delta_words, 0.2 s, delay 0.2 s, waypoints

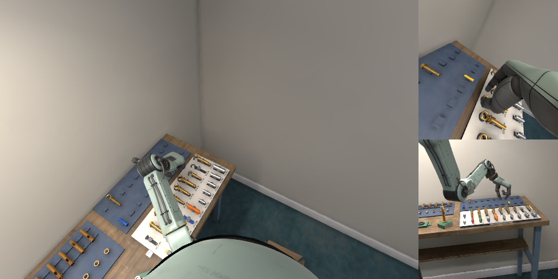R -175 819 507, -6 100 2, 51 1 86, 9, tips 20 36 148, 21 76 150, 8 53 89, -13 49 80. Base. Camera 910, 0 76 65, 100 0 0

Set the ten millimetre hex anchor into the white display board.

R left 90 down 10 away 60 tipaway 5 cw 1 tipleft 4 open 1t500499500i500500500m499500499r500500500 B500500500
